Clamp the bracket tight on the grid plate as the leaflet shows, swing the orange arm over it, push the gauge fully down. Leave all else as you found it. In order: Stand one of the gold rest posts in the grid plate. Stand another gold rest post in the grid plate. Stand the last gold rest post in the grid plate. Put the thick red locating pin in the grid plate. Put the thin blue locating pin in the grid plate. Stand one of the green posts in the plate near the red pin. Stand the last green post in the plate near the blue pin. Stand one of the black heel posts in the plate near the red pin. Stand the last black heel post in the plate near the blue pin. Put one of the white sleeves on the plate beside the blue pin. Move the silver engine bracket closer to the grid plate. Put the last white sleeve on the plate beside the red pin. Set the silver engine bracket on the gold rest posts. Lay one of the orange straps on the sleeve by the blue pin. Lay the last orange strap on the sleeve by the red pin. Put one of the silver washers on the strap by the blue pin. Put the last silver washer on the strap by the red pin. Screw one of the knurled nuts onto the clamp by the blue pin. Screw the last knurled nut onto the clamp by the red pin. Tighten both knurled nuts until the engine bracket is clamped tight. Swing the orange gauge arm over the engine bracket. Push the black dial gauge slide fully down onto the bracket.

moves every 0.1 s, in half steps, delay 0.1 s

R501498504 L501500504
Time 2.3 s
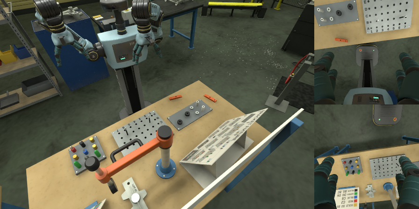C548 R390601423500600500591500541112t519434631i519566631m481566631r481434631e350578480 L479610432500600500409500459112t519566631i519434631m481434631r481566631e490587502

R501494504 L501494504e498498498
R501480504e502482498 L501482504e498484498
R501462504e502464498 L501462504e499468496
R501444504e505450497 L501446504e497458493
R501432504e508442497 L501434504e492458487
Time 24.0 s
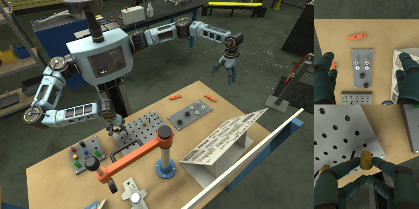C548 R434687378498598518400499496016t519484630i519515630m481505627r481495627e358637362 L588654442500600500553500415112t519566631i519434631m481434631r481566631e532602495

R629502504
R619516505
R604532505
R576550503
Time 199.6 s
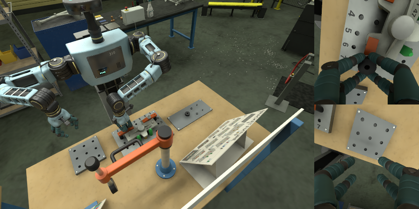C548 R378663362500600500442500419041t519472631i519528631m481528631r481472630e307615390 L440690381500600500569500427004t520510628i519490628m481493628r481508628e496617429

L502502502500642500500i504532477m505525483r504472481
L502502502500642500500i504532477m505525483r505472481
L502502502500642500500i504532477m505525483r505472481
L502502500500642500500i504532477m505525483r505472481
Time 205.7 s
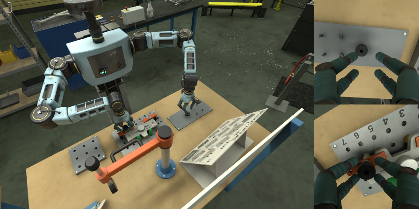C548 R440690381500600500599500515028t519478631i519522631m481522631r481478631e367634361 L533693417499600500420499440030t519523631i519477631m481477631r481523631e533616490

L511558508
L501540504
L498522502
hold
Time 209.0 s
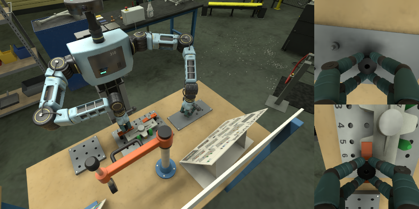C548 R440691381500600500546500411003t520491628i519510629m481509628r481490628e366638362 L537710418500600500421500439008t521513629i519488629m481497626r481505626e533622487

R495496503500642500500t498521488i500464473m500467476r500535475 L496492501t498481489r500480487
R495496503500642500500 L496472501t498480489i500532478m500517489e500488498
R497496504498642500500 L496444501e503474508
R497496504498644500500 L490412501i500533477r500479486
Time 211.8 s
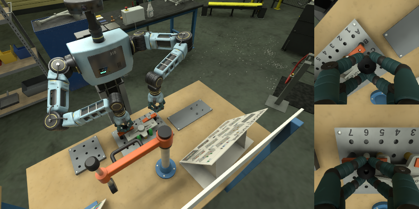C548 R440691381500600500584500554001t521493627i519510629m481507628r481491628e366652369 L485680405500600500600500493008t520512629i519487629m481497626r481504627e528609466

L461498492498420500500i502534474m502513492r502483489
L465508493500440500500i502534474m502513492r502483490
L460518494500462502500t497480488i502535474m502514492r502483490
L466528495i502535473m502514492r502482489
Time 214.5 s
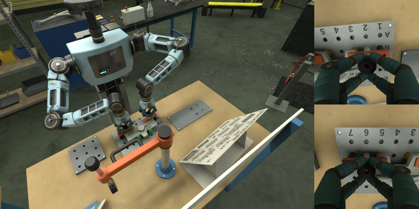C548 R440691381500600500584500554002t521493628i519510629m481508629r481491629e366652369 L474688402500600500589500546008t520512628i519488629m481498627r481504627e524612456

L497512504i503538468m504515491r503481488
Rt498516491i500469479m500472480r500529481 L496510501i503538468m504515491r503481488
L496510501i503537468m504514492r504481488
Lt497477486i503537468m504514492r504481488
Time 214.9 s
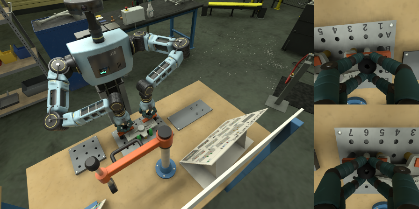C548 R440691381500600500584500554002t521493628i519510629m481508629r481491629e366652368 L474690402500600500589500546008t520512628i519488629m481497627r481504627e524613456

Li503537469m504514492r504481488
Lt497476486i503538468m504516491r504479487
Lt498476485i503538467m504516490r504479486
Li503538467m504516490r504479486
Li503538467m504516490r504479486
L497502504500508498500i503538466m504516490r504479486
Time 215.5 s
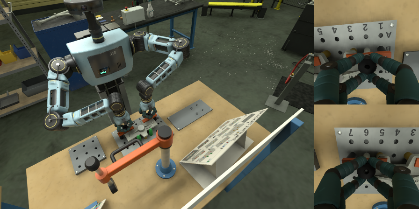C548 R440691381500600500584500554002t521493628i519510629m481508629r481491629e366652369 L474690402500600500589500546008t519513628i519488628m481497627r481504627e524613456

L497502504500546498500i503538466m504516490r504479486
L497502504500590498500i503538466m504516490r504479486e497494495
L497502504500624500500i503538466m504516490r504479486
L497502504500640500500i503538467m504516491r504479487
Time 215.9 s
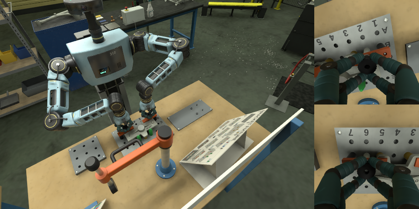C548 R440691381500600500584500554002t521493628i519510629m481508629r481491629e366652369 L474690402500600500599500517008t519513628i519488628m481497627r481504627e524613455

L497502504500644500500i503538467m504516491r504479487
L500502502498644498500i503538467m504516491r504479487
L500502502498644498500i503539466m504516490r504479486e498496498
L500502502498644498500i503539466m504516490r504480486
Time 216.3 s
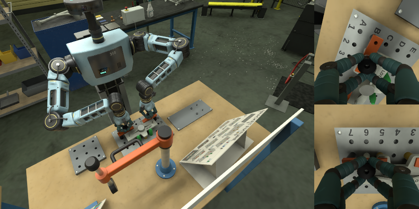C548 R440691381500600500584500554002t521493628i519510629m481508629r481491629e366653368 L474691402500600500579500439008t519512628i519488628m481497627r481504627e524613455

L500502500500644498500i503539466m504516490r504480487
L500502500500644500500i503539466m504516490r504480487
L500502500500644500500i503539466m504516490r504480487
L500502498498644500500i503539466m504516490r504480487e500496500
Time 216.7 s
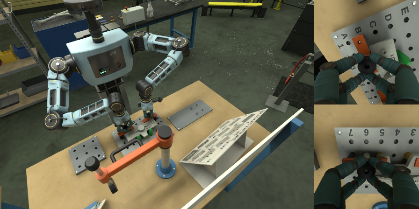C548 R440691381500600500584500554002t521493628i519510629m481508629r481491629e366652369 L473691402500600500518500402008t519512627i519488628m481497627r481504627e523612455

L500502498498644500500i503539466m504516490r504480487
L500502498498644500500i503539466m504516490r504480487
L501502496500644500500i503539466m504516490r504480487
L499502496500644498500i503539466m504516490r504480487
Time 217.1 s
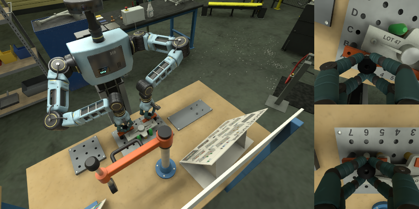C548 R440691381500600500584500554002t521493628i519510629m481508629r481491629e366652369 L474691403500600500440500420008t519512627i519488628m481497627r481504627e524612455

L499502496498644498500i503539466m504516491r504480487e497496495
L497500495498644500500i503539466m504516491r504480487
L497500495500644500500i503539466m504516491r504480488
L497500495500644500500i503539466m504516491r504480488
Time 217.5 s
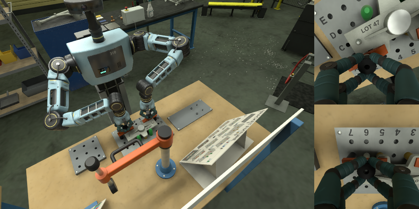C548 R440691381500600500584500554002t521493628i519510629m481508629r481491629e366652369 L474691403500600500400500502008t519512627i519488628m481497627r481504627e523611455

L495500495500644500500i503539466m504516491r504480488
L495500495500644500500i503539466m505516491r504480487e497496495
L492500497500644500500i503539466m505516491r504480487
L492500497500644500500i503539466m505516491r504479487
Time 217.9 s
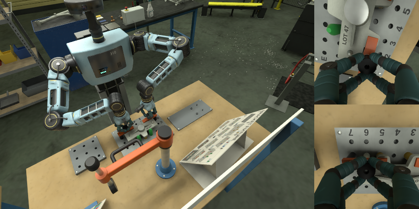C548 R440691381500600500584500554002t521493628i519510629m481508629r481491629e366652369 L475691403500600500434500575008t519513628i519488628m481497627r481504627e524611455

L492500499500646500500i503539466m505516491r504479487
L492500499500646500500i503539466m505516491r504479487
L492500499500644500500i503539466m505516491r504479487e495498493
L492500501500636500500i503539466m505516491r504479487
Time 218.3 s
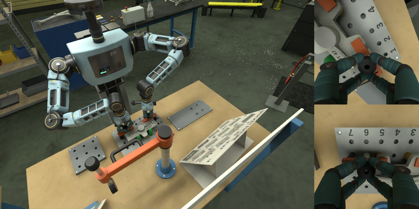C548 R440691381500600500584500554002t521493628i519510629m481508629r481491629e366652368 L475691402500600500512500599008t519513628i519488628m481497627r481504627e524611455

L494500501500598498500i503539466m505515491r504479487
L493500503500554498500i503539466m505515491r505479487
Li503539466m505515491r505479487
L493500503500506500500i503539466m505515491r505479487
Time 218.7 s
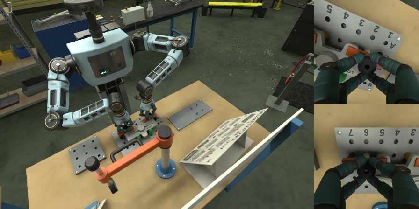C548 R440691381500600500584500554002t521493628i519510629m481508629r481491629e366653368 L474691402500600500560500580008t519513628i519488628m481497627r481504627e523610455

Lt497476486i503539466m505515491r505479487
Li503539466m505515491r505479487
R496498501500500500500 L496498501i503539466m505515491r505479487
Li503539466m505515491r505480487
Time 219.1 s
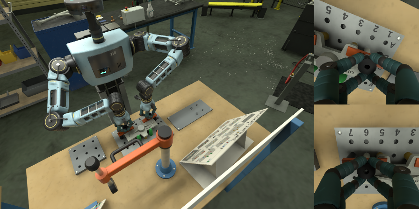C548 R440691381500600500584500554002t521493628i519510629m481508629r481491629e366653368 L474691402500600500561500579008t519513628i519488628m481497627r481504627e523610455

Li503539466m505516491r505480487
Li503539466m505516491r505480487
R498498502500500500500 L498498502i503539465m505516491r505480487
Li503539465m505516490r505480486
Lm500515491r500480487
Lm500514491r500481487
R496498501500488500500t498516491i500470480m500473481r500528481 L498498502500490500500t499482491i500531478m500509494r500487492
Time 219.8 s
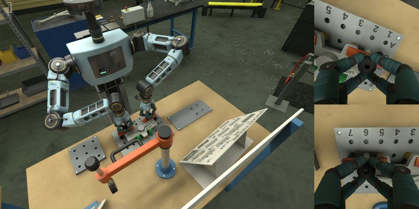C548 R440691381500600500584500554002t521493628i519510629m481508629r481491629e367653369 L474691402500600500561500579008t519513628i519488628m481497627r481504627e523610455

R496496501500448500500t499508496i500480489m500483490r500518490 L496500501500450500500t500495498i500510495m500501498r500498498
R493496503500404500500t499493501i500499498m500502499r500499499 L493502503500406500500t500501500i500499500m500495500r500505500
R493494503498374500500t499484503i500512501m500515502r500487502 L493502503500374500500t499503500i500497500m500493500r500507500
R494496501498362500500t499483503i500514501m500517502r500485502 L493502503500360500500t499505500i500495500m500489501r500511501
